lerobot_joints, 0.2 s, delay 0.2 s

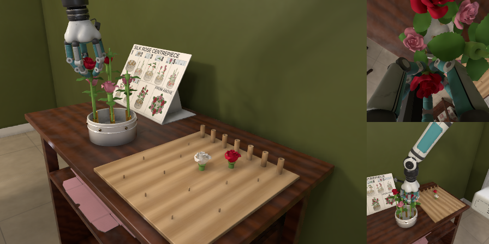R joints -41 38 106 -8 30 154, 482 340 243, 12 0 -99, -27 -96 -4, 22, tips 0 -19 146, 18 -6 147, 12 15 147, -11 15 147, -18 -6 146. Torso joints 839. Base. Camera 135 -471 418, 63 69 -37, 75 -66 3
{"j1.pos": -40.8, "j2.pos": 37.9, "j3.pos": 106.4, "j4.pos": -8.4, "j5.pos": 30.4, "j6.pos": 153.8, "grip.pos": 14, "thumb_x.pos": 0.0, "thumb_y.pos": -19.0, "thumb_z.pos": 146.4, "index_x.pos": 17.7, "index_y.pos": -5.9, "index_z.pos": 146.7, "middle_x.pos": 11.6, "middle_y.pos": 15.4, "middle_z.pos": 146.7, "ring_x.pos": -11.0, "ring_y.pos": 15.4, "ring_z.pos": 146.9, "little_x.pos": -17.6, "little_y.pos": -5.5, "little_z.pos": 146.2, "t1.pos": 838.7, "forward.pos": 0.0, "left.pos": 0.0, "turn_left.pos": 0.0}

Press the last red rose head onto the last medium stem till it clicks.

{"j1.pos": -43.4, "j2.pos": 35.4, "j3.pos": 112.3, "j4.pos": -24.2, "j5.pos": 22.5, "j6.pos": 170.5, "grip.pos": 34, "thumb_x.pos": 0.0, "thumb_y.pos": -35.8, "thumb_z.pos": 146.4, "index_x.pos": 34.0, "index_y.pos": -11.3, "index_z.pos": 146.5, "middle_x.pos": 21.4, "middle_y.pos": 29.3, "middle_z.pos": 146.6, "ring_x.pos": -21.0, "ring_y.pos": 29.4, "ring_z.pos": 146.7, "little_x.pos": -34.0, "little_y.pos": -11.3, "little_z.pos": 146.1, "t1.pos": 838.7, "forward.pos": 0.0, "left.pos": 0.0, "turn_left.pos": 0.0}
